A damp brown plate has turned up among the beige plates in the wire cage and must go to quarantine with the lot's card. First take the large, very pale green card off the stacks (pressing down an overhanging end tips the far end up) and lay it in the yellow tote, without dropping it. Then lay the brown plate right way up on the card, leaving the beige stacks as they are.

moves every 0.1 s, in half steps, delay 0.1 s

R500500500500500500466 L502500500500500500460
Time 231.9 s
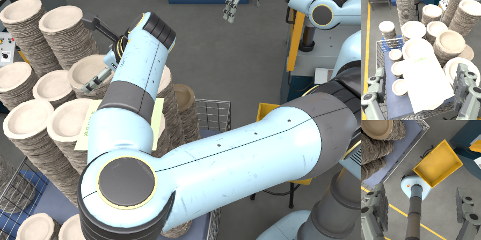C551 R537660498500600500584500554104e590629444 L441616386431562538546497589104e478575285

R497500508495506506500 L498510504506498501460
R494502519488514515500 L493526511514494499460
R491502531483524524500 L488548517522490498460
R488504539477530532500 L488564519528486501468
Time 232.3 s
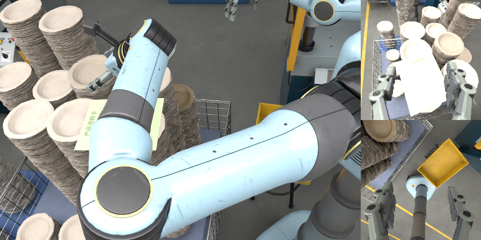C551 R535661501491599494588511547071e593627448 L439621388430559540543489590066e476582285

R488504539474536537500 L495574513530482501500e481568506
R492504533471540541500 L502574504530482499500e493544509
R502502520469542545500 L510570497530484499500e494568501
R511502509469542545500 L517568494530484499500e505604488
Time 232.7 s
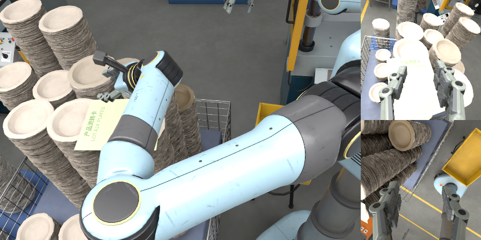C551 R534662508462590481589541518070e602628456 L439636390425550544532469590048e473597286

R521504490469542545500 L521564488532486499500e503556494
R533506471469542543500 L526560485532486497500e502516496
R547500455469542543500 L532550485534490498500e505512492
R561504436469540543500 L536550482539490494500e503518492
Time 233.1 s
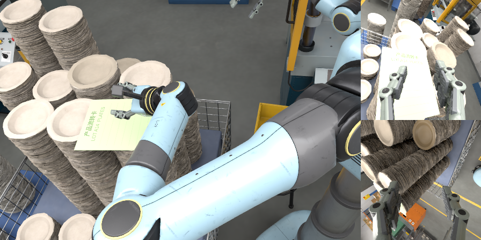C551 R539663504432571480573566482070e617652452 L444648387422541547523449583048e474606284

R567500421469536543500 L536542480543490495500e500492496
R570502411472532537500 L539538478545492491500e509520487
R570502411474530533500 L541534476547494489500e519538474
R568500411477528532500 L541530472552496487500e537564458
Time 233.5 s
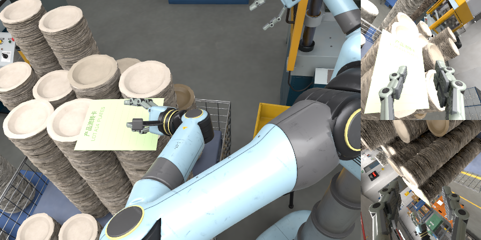C551 R553663488413547488547575454070e642673436 L452657383421529554515424564048e476611281

R566498410479524530500 L542528468551496489500e552572447
R563498414481522528500 L542526466554496488500e571586435
R558500426483520524500 L544526462553498490500
R549500437486516519500 L547528459551500489500
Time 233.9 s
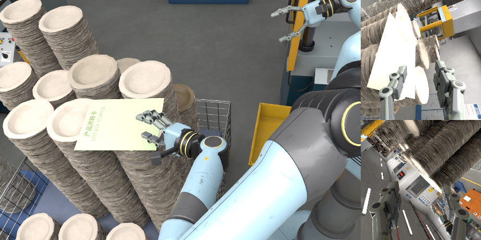C551 R566663472404529499524575438070e668680418 L460662377422514560507405531048e490627269

R540500450488512515500 L549532455545500491500
R530500461491510513500 L549536457539502492500
R519500476 L544538464529502495500
R507500489498502504500 L539534474519502496500
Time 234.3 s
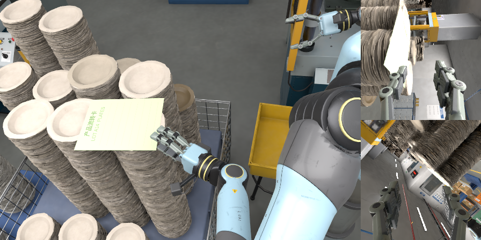C551 R572663463402521505512572432070e682679409 L470669368422502563501400504048e516642258

R500500498 L526524487508502497500
L511512495
hold
hold
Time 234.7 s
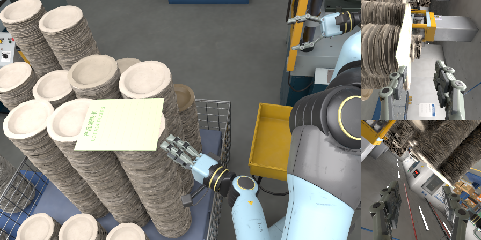C551 R572663463402521505512572431070e682679408 L473672366422500563500400500048e525644256

hold
hold
L500502502
L491520509
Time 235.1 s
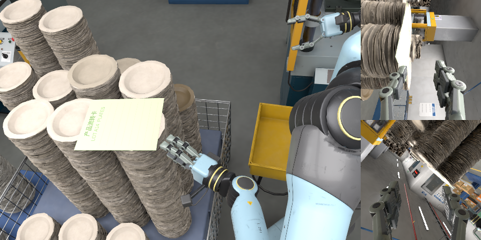C551 R572663463402521504512572431070e682679408 L473672366423500563500400500048e525645256

L484540516
L480554522
L479558524
L473550525500500500500
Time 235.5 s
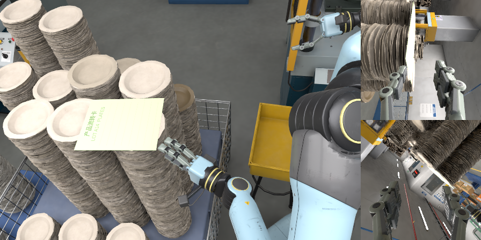C551 R572663463402521504512572431070e682679408 L469681370422500563500400500048e534656262

L469536529
L465518530500500498500
L465506530
L467500525
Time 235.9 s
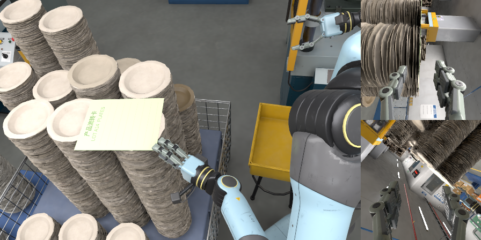C551 R572663463402521505512572431070e682679408 L462686376422500563500400500048e533664269

L474500521
L485500512
hold
hold
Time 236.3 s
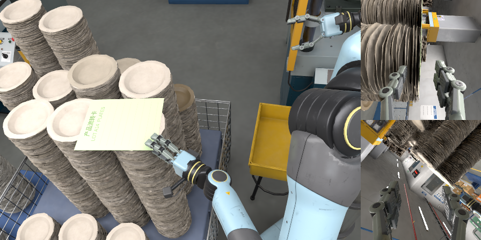C551 R572663463402521504512572431070e682679408 L458686379422500563500400500048e531665272

hold
hold
L500500500500500500460
L500500500500500500460
L500498500500500500460
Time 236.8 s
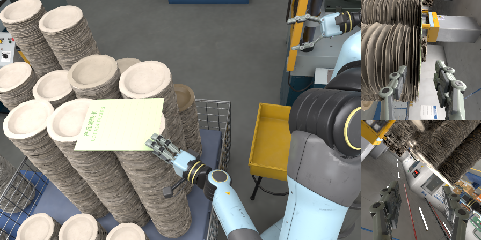C551 R572663463402521504512572431070e682679408 L458686379422500563500400500045e531665272

L500498500500500500460
hold
hold
hold
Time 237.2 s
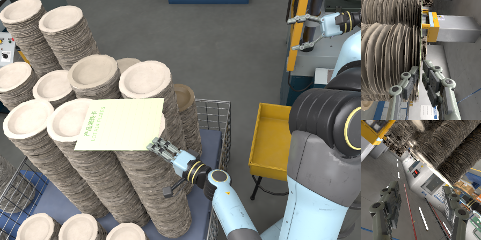C551 R572663463402521504512572431070e682679408 L458686379422500563500400500002e531665272

hold
R498500500 L500496498
R482504500 L500480498502500502500
R464508502 L500462500503500506500
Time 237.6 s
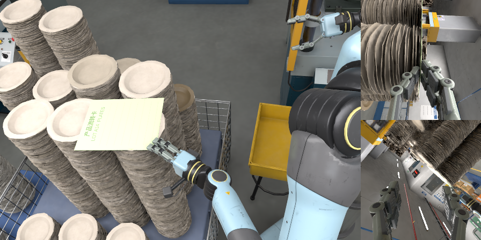C551 R572663463402521504512572431070e680680408 L458686379422500563500400500001e530664271

R456508501 L500442502507500509500
R462506502 L502428504507500509500
R480504502 L511414511509502509500
L518404518509504509500
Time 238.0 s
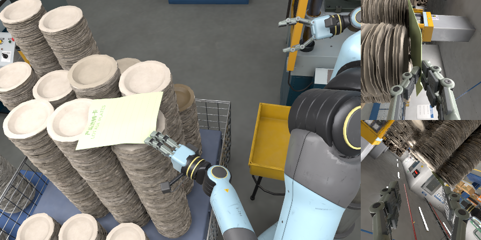C551 R564665464402521504512572432070e667684405 L459674379423494563505400496001e524660269

L522396524509506511500
L523396533507508511500
L525410553503512506500
L528428575500520502500
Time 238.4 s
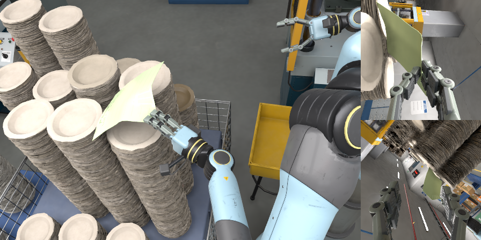C551 R564665464402521504512572432070e667684405 L463654385426486566511401491001e515656270

L534452596496528500500
L537472609494534497500
L540486613492538497500
L546492612492540497500
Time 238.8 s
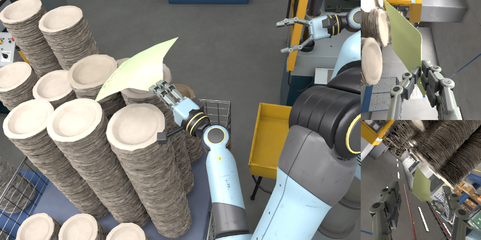C551 R564665464402521505512572432070e667684404 L469645404439488579509401492001e519670285

L555500604492540497500
L560508597490540497500
L569520586490542497500
L574534576490542497500
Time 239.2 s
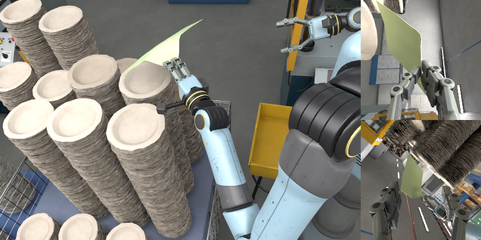C551 R564665464402521505512572431070e667684404 L480645424461494592505400496001e527681305

L580548563490540495500
L583556553490540495500
L586562543490540497500
L585566535492538497500
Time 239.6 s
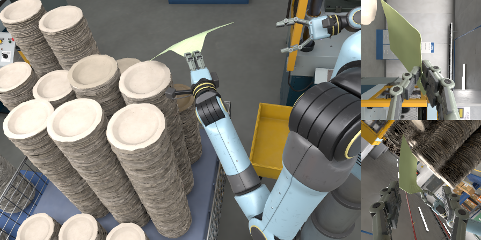C551 R564665464402521505512572431070e667684404 L495655437486501599502400501001e538685316

L576562526492532497500
L564558519494528497500
L553548514494522497500
L541540510496518498500
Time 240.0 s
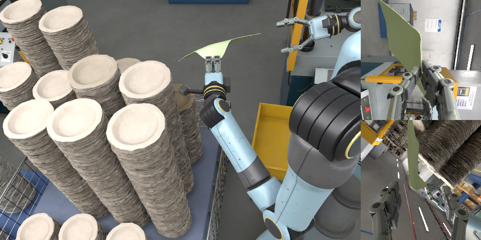C551 R564665464402521505512572431070e667684405 L509667442507505600502400505001e545686320

L523524507496510498500
hold
hold
L500502498
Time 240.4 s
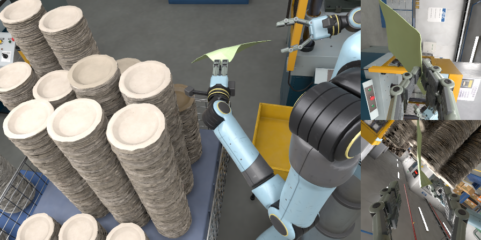C551 R564665464402521504512572431070e667684405 L513671443512507599501400507001e547686322

hold
R486500501498500500485
R463504504496500500500
R445508504
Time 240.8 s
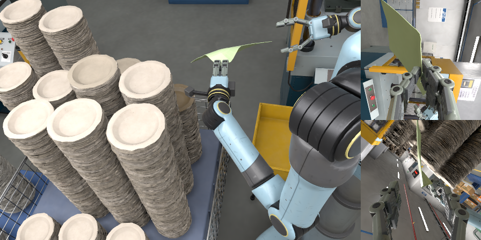C551 R562665464402521504512571431070e662685404 L514671443512507599501400507001e547686321

R437510505498500500500
R443508502
R456508501
R472504501
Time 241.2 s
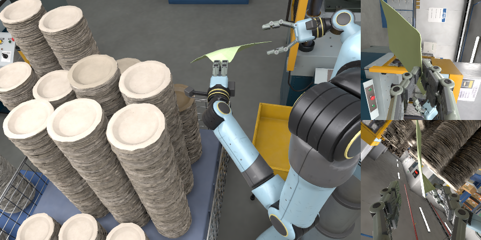C551 R550667465402521504512570430061e646686401 L513671443512507599501400507001e547686321

hold
R498500500
hold
hold
hold
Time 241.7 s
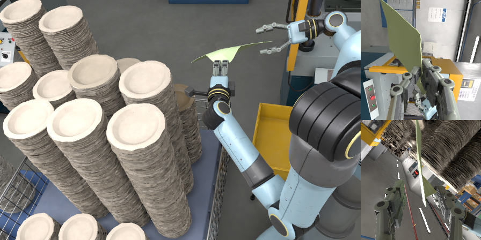C551 R548667465402521504512570430055e644686400 L513671443512507599501400507001e547686321

hold
R500498500500500500460
R500498500500500500460
R500500500500500500460
R500500500500500500460
R500500498500500500464
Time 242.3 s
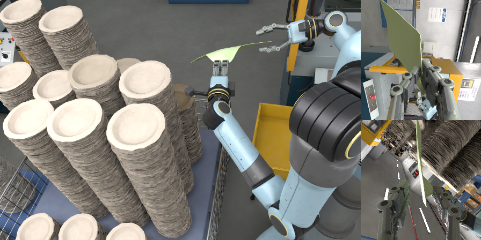C551 R548667465402521504512570430029e644686400 L513671443512507599501400507001e547686321

hold
hold
hold
hold
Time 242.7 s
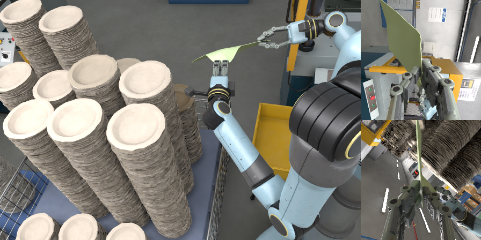C551 R548667465402521504512570430001e644686400 L513671443512507599501400507001e547686321

hold
hold
hold
L500498500500500500540
L500498500500500500540
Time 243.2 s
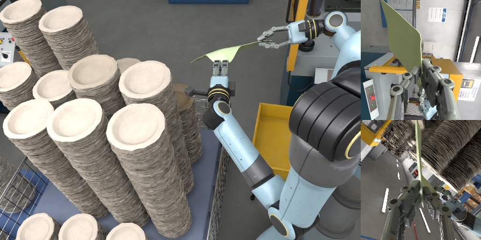C551 R548667465402521504512570430001e644686400 L513671443512507599501400507001e547686321

L500498500500500500540
L500500500500500500540
L500500498500500500527
hold
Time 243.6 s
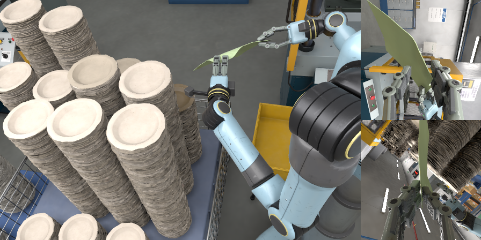C551 R548668465402521504512570430001e644686400 L513671443512507599501400507049e547686321

hold
hold
R508502503500502500500 L499498486
R520506504502508498500 L494498461
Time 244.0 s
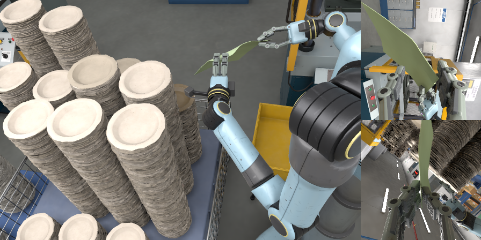C551 R548668465402521504512570430001e644686400 L513671443512507599501400507055e546686320

R536512506506512497500 L491504433496500502500
R546516507511518495500 L493512417490500501500
R557522512513522493500 L499528417480500502500
R569526515515526492500 L505546434469500505500
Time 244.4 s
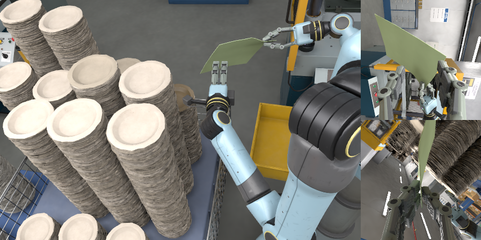C551 R555670466404523514508573432001e654686396 L512672429513512598501401512055e538683302

R578530518515530492500 L509560449463500506500
R584530519517532492500 L511562453459500506500
R586532519517534490500 L511562451459500506500
R589532518517534490500 L509562449459500506500
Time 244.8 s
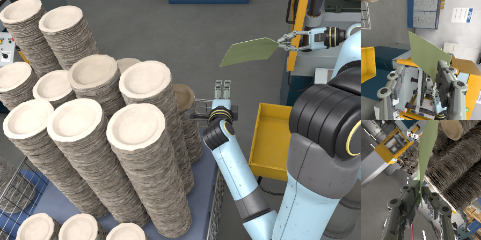C551 R571676470410526536499580440001e671684388 L514684418512537592505407537055e536679293

R588532520517534490500 L508564449459500504500
R588532520519534490500 L509560449459500504500
R584530519519534490500 L511560451461500506500
R581528517517532490500 L511556451463500506500
